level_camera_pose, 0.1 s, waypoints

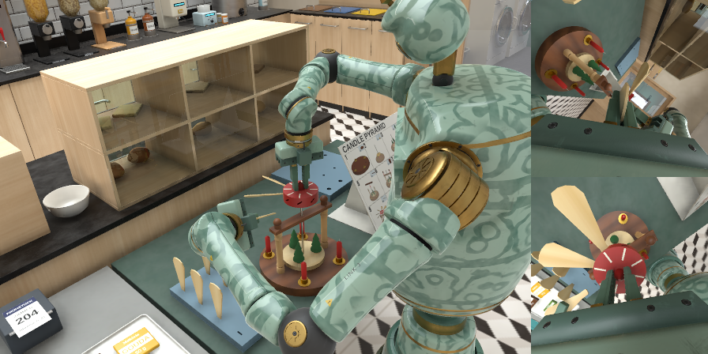R 47 586 1025, -1 100 1, 96 1 29, 17. L -74 613 919, 35 42 84, -17 -85 49, 2. Base. Camera 853, -3 48 88, 100 7 0
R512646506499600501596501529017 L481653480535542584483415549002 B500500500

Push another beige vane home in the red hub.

R512646507499600501596501529000 L483653482539536585476415547000 B500500501
